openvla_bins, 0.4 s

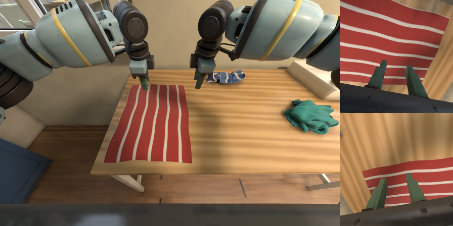R 114 -130 469, -1 49 87, 0 87 -49, 38. L -99 -126 467, 0 49 87, 1 -87 49, 38. Base. Head 0 50. Camera 1248, 0 -64 -77

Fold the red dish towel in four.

128 128 128 128 128 128 89 128 128 128 128 128 128 89 127 152 128 128 128
